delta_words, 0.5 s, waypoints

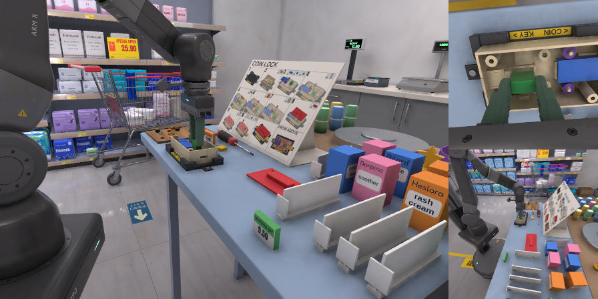R -67 207 664, 0 100 0, -49 0 87, 27. Base. Camera 266, 1 33 94, 100 -3 0

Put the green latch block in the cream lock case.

R left 1 down 10 near 1 close 27 B500500500
